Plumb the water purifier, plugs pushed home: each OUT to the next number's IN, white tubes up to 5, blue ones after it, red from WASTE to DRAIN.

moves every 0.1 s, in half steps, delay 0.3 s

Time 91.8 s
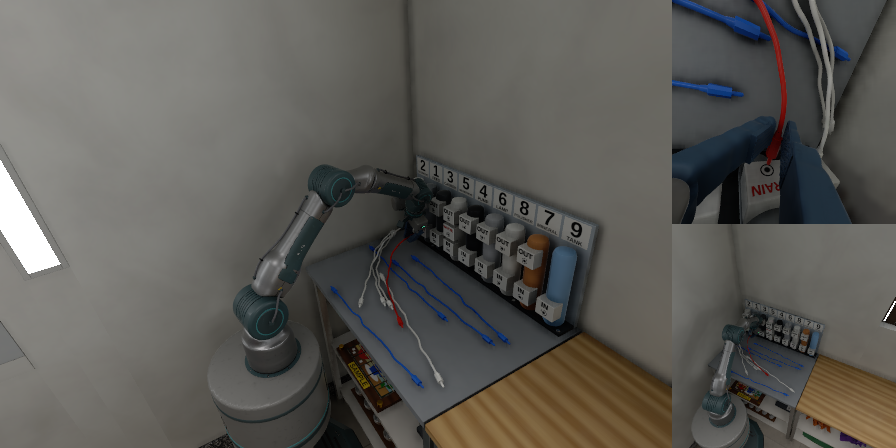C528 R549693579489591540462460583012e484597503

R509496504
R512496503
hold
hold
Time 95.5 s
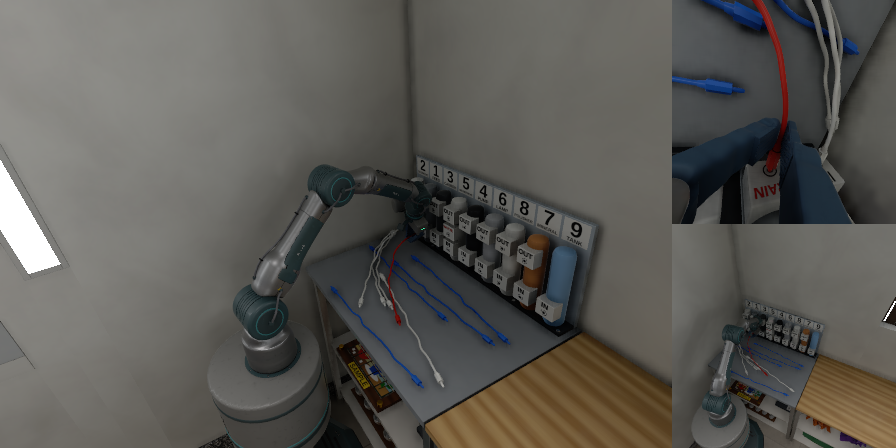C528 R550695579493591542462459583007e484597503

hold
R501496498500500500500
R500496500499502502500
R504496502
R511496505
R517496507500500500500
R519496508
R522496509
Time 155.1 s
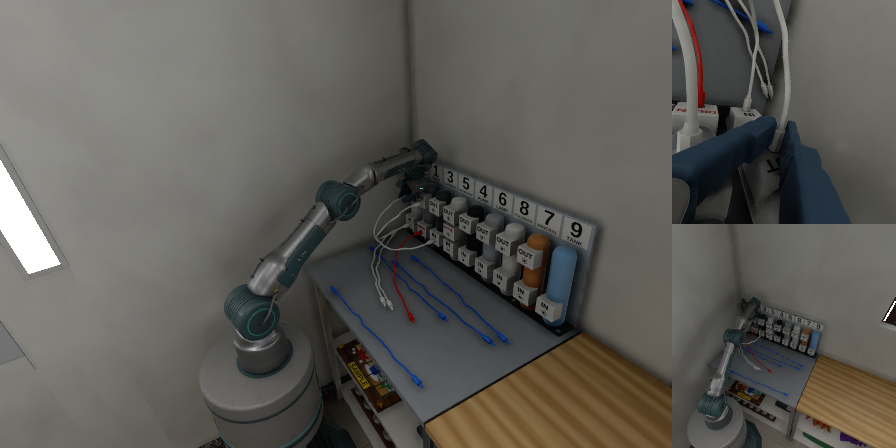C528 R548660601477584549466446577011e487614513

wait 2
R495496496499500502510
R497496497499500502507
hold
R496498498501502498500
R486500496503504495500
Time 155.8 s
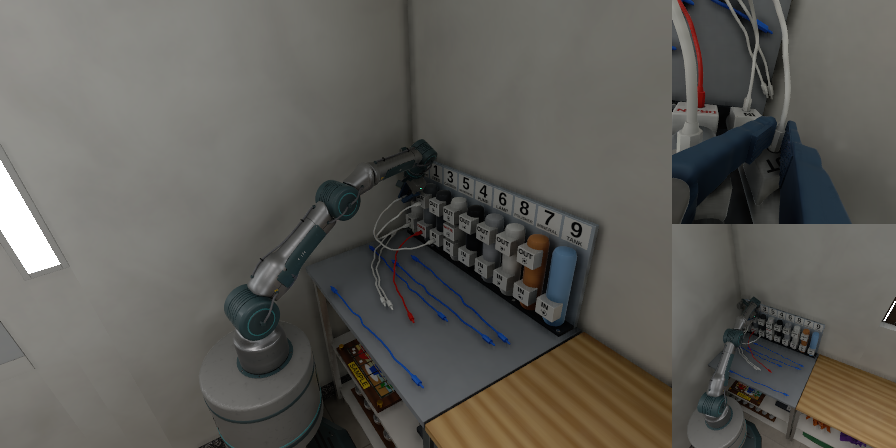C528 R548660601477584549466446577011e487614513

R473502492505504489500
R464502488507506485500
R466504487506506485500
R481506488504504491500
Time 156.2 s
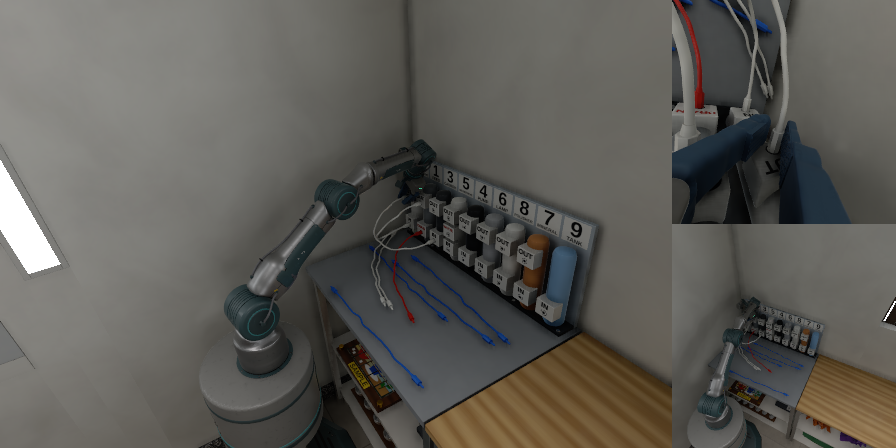C528 R547660601478584550466446577019e485611512

R497506490
R510502496
R511498500
R506496500
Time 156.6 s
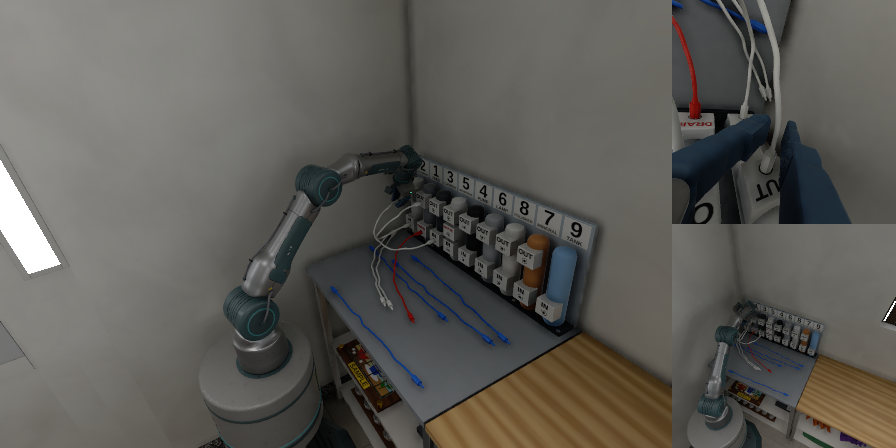C528 R541662599488583554464446576019e475597506

hold
hold
R499496497500500500488
hold
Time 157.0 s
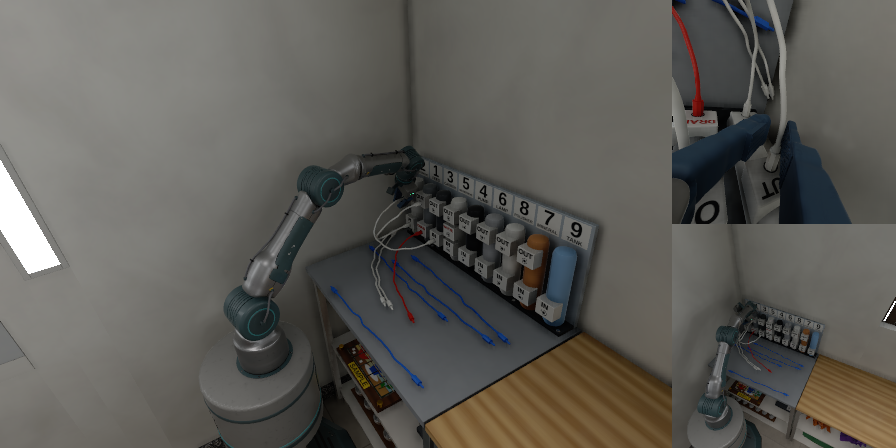C528 R543662599488584554464446576019e476598507

hold
hold
hold
hold
R499498497500500500497
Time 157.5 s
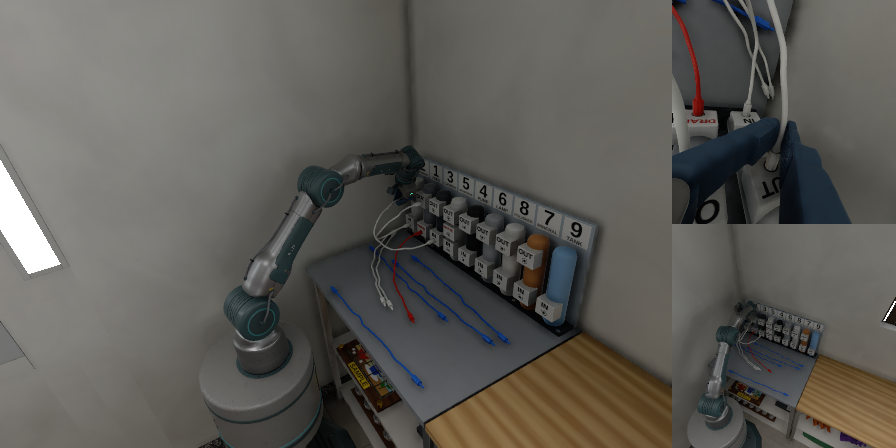C528 R543662599488584553464446576007e476598507

hold
hold
hold
hold
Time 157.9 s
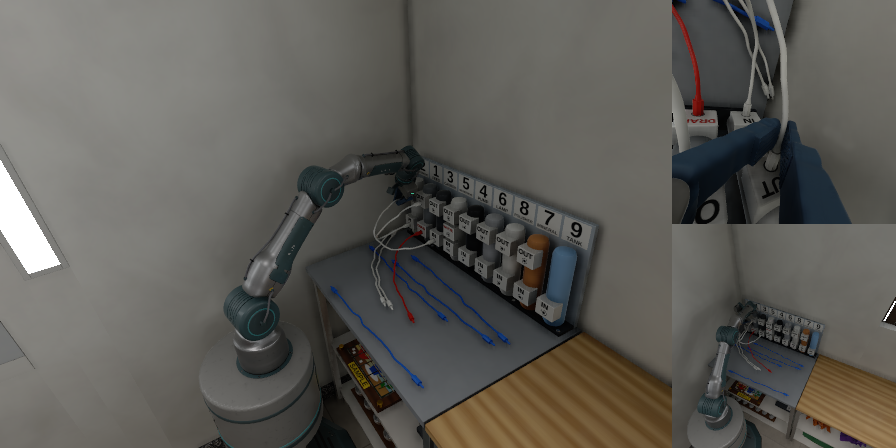C528 R543662599488584554464446576007e476598507

R503498499
R508498501
R514498503
R519498508
hold
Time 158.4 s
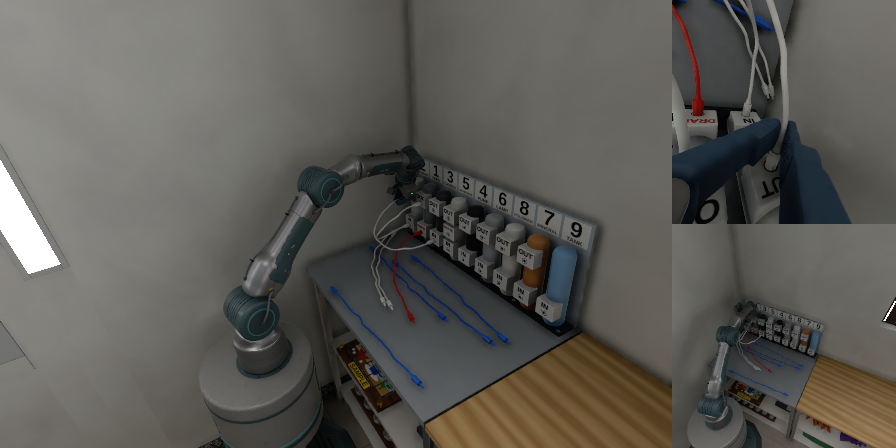C528 R543662599488584553464446576006e477599507

R518498508
hold
hold
R506498500
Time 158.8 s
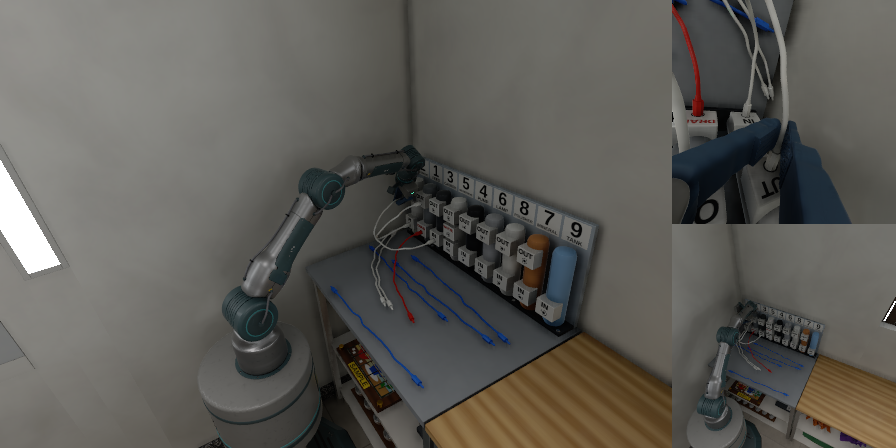C528 R543662599487584553464446576006e478601508

R495498496
R493498495
hold
hold
R496496494
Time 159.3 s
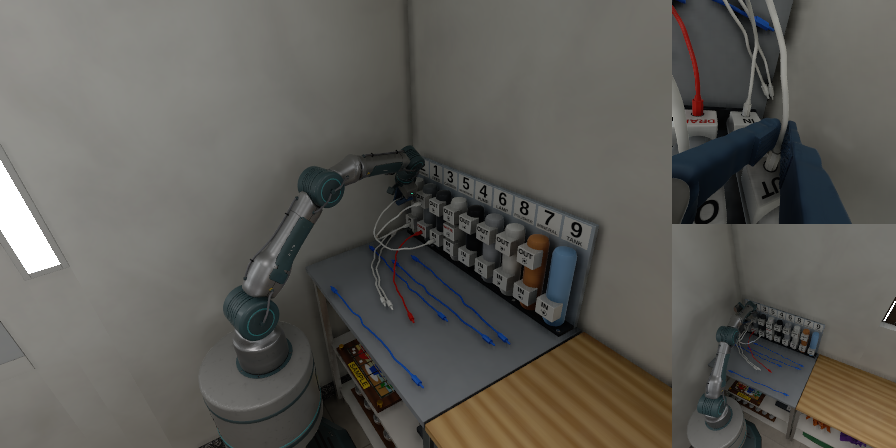C528 R543662599488584554464446576006e477599507

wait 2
R498496495500500500515
hold
R499496497
R499496497
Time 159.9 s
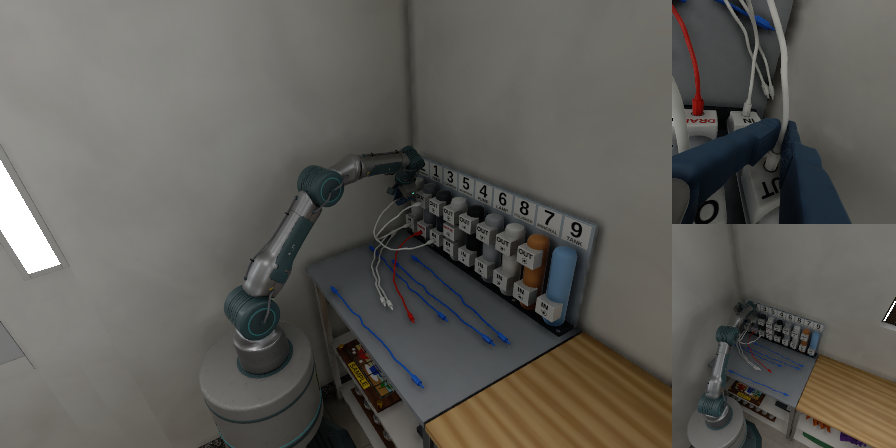C528 R543662599488584554464446576006e476598506

R498492495
R496484490
R489472478
R482464469
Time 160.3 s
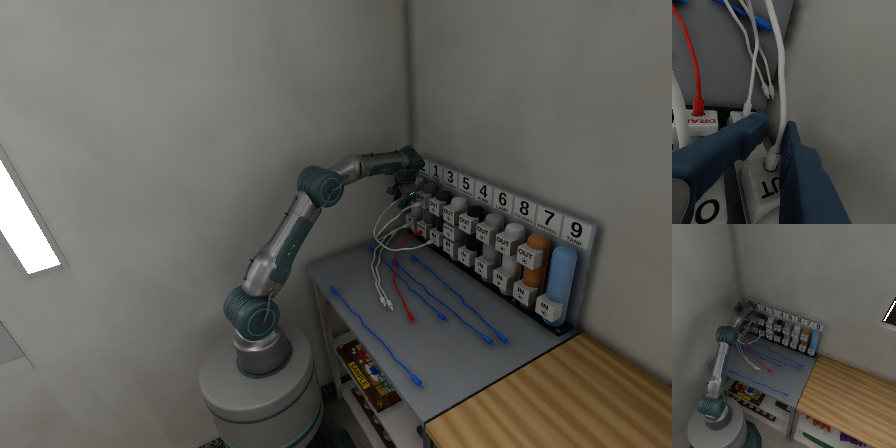C528 R543662599488584553464446576021e476598507

R472458452499502497500
R464462436495506496479
R458470412489510489500
R457482395482514485500
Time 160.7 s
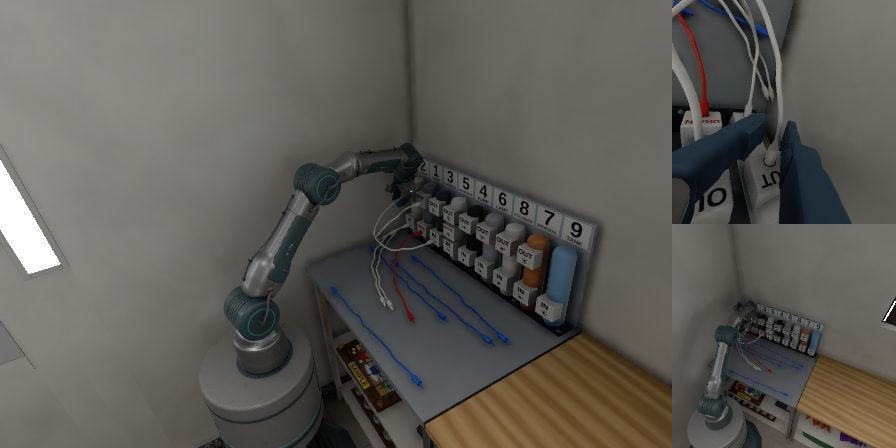C528 R541658595488584554464446576021e474594504

R458492381477518481500
R460498375474520478500
R460498372471520479500
R459500372470518479500
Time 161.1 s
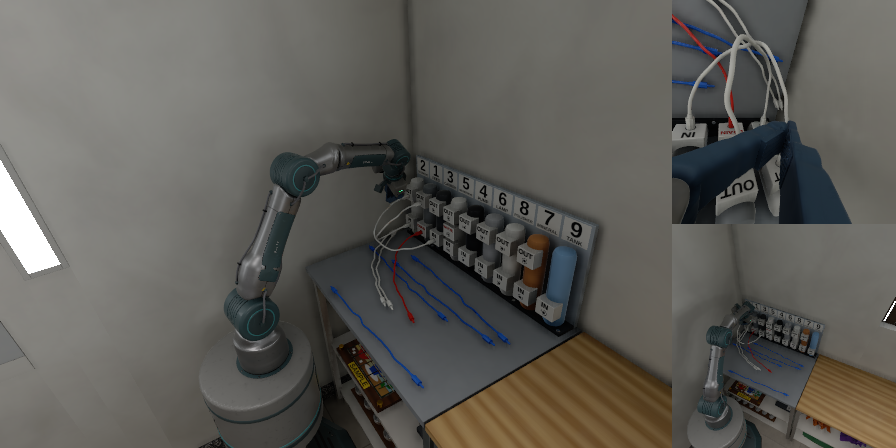C528 R533652578498587548466454582000e459580492

R462512375472516481500
R464526381474516481500
R466550392475514484500
R469572404476512487500
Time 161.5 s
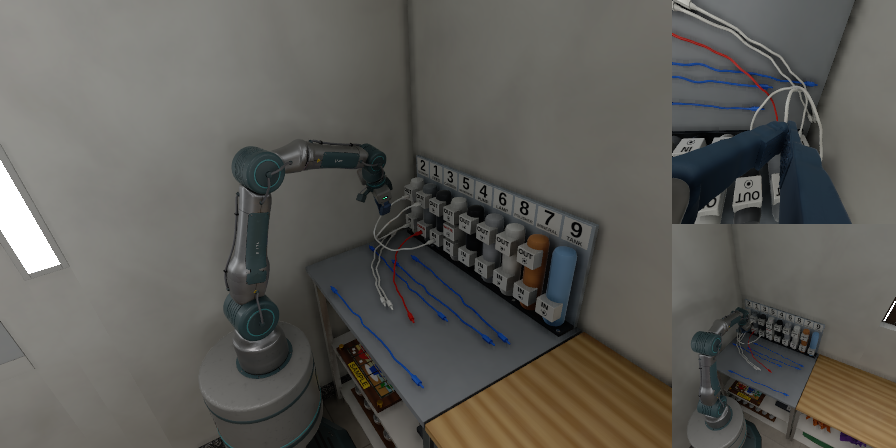C528 R524653552517594531473475593000e440570478

R471592417481510490500
R475600426487506493500
R478602439492504497500
R482598452
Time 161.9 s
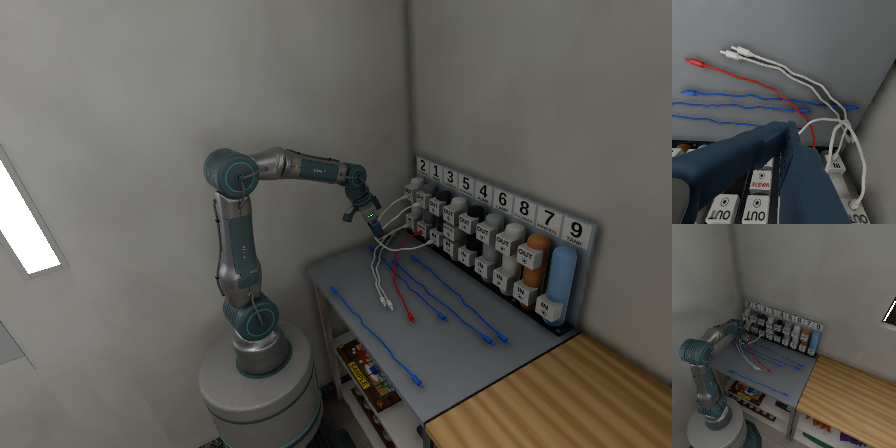C528 R517663529530594513480493598000e428567469

R485576469
R491550480
R496522489
R497506495
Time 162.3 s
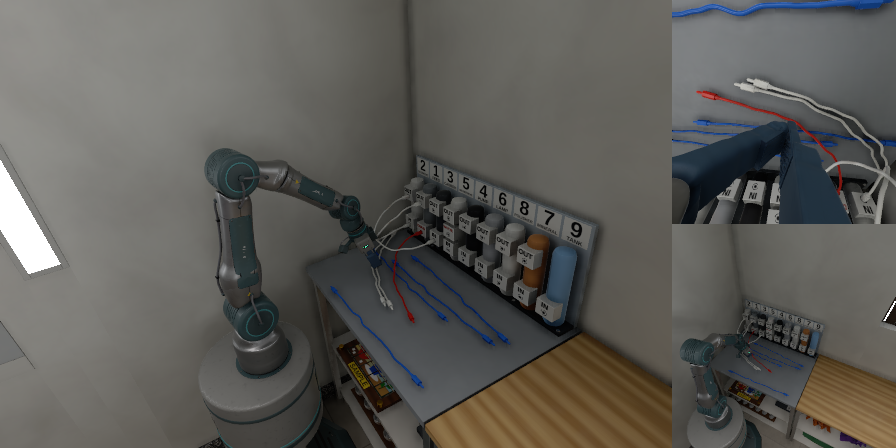C528 R513684517534594506483500599000e430567470

hold
hold
hold
hold
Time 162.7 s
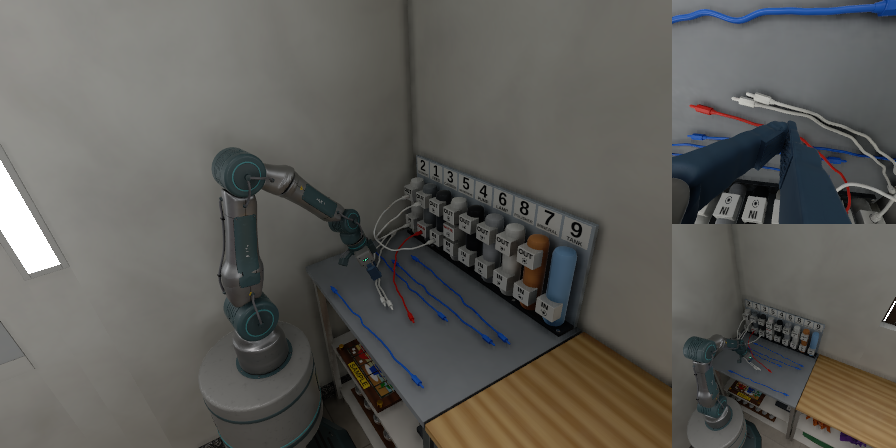C528 R512692514534594506483500599000e432568471

R500498500
hold
hold
R498498500
hold
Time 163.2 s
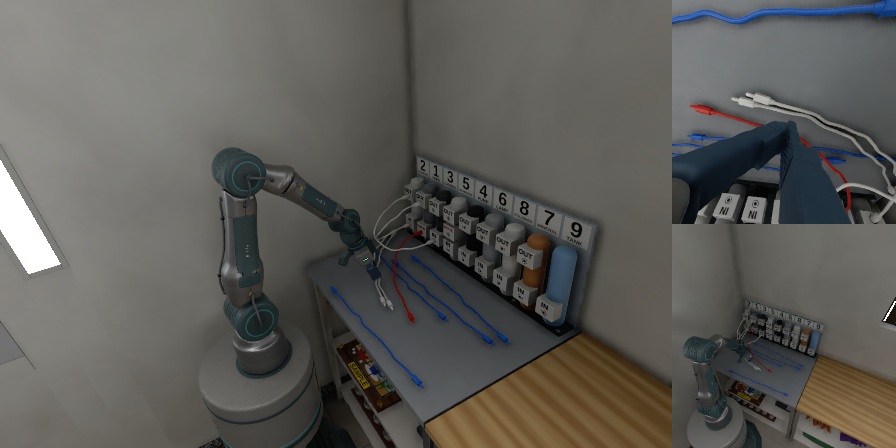C528 R512692514534594506483500599000e432568471

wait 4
R502512498501498494500
R509526497502498488500
R511534496502498486500
R511534496503498486500
R511534498503498486500
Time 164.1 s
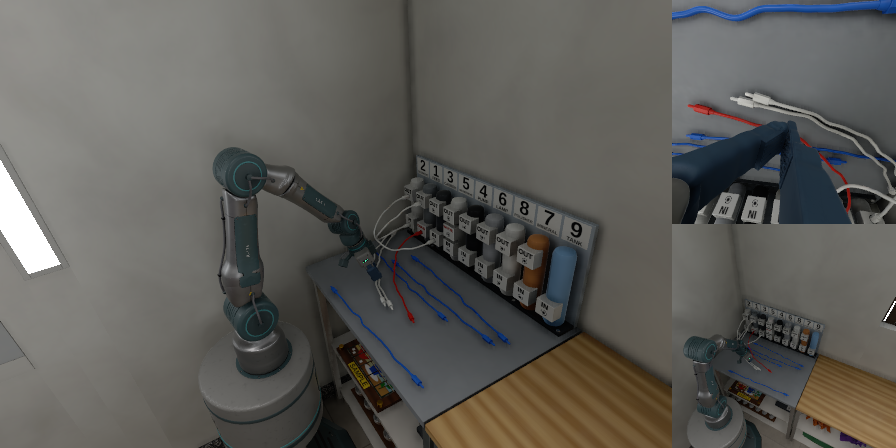C528 R512694514536593506483500598000e433568472

R510534500502498490500
R510532500501500494500
R504524499501500496500
R492512498
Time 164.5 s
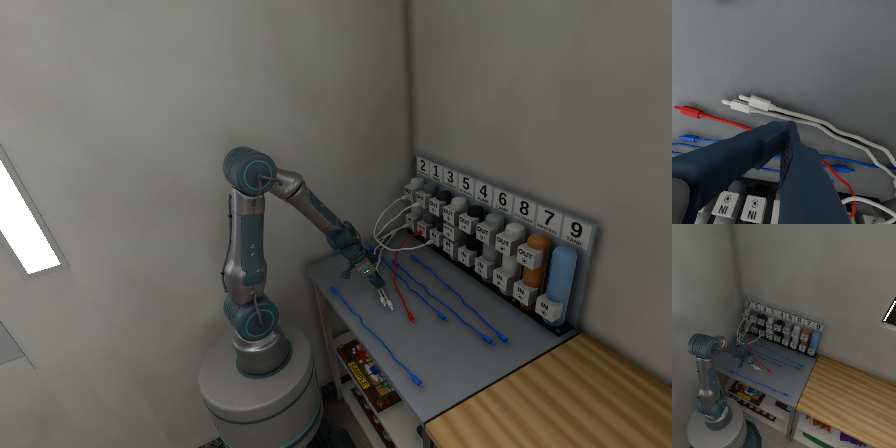C528 R515701514544589508481500598000e438569475

R475504495
R457504491
R453504489
R467504491
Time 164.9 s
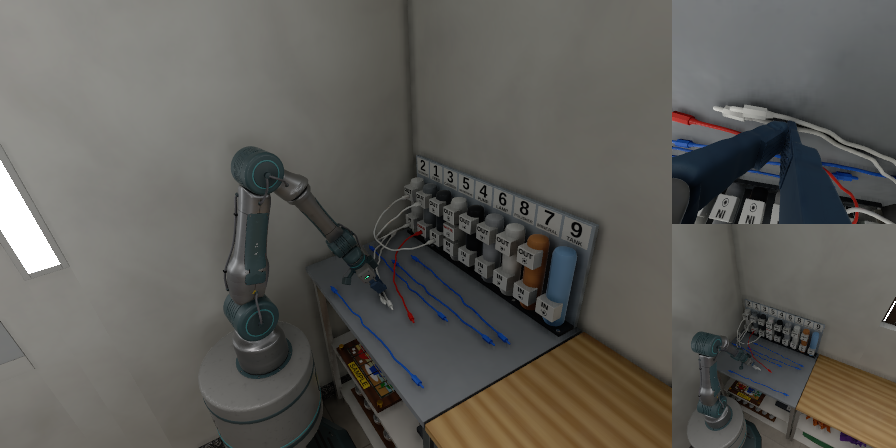C528 R515705514547588509481500598000e442570478

R487494495
R500480498
R506468501
R504464501
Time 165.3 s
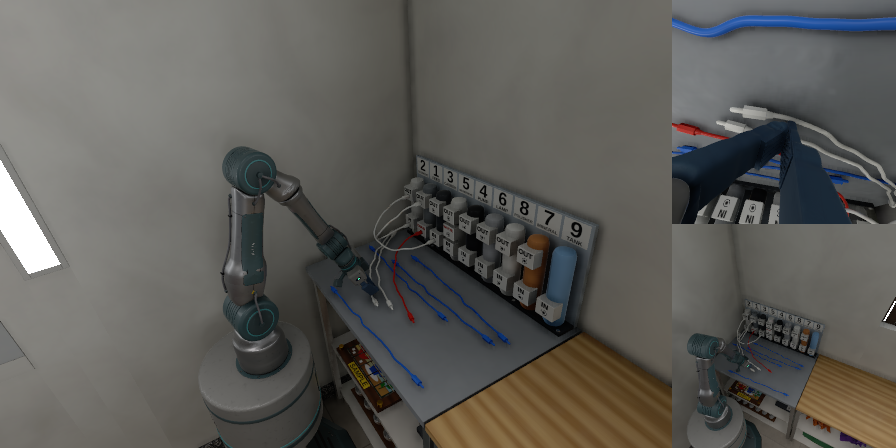C528 R508705513547588509481500598000e438569476

R502470500
hold
hold
hold
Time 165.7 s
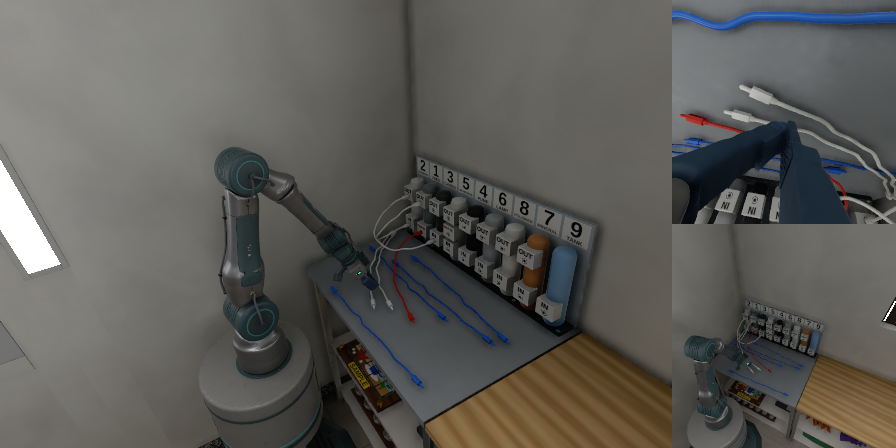C528 R509699513546588509481500598000e434568473

hold
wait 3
R498480498502504500521
R496462499502510502500
R493438503503522507500
